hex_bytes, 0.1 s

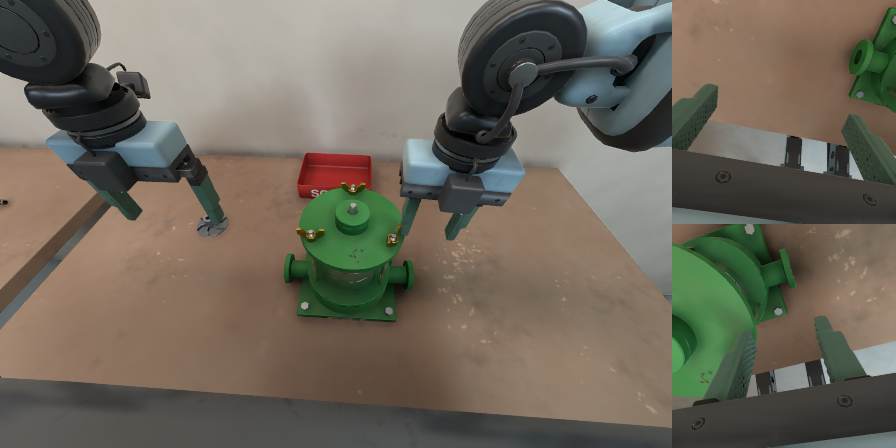R 130 268 217, -1 100 0, 99 1 -14, 52. L -226 250 231, 0 100 -1, 100 0 -6, 110. Base. Camera 482, 0 77 64, 100 0 0

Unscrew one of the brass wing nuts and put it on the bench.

7C978B7FD7F27FA82A85E800800800800800800000800800800
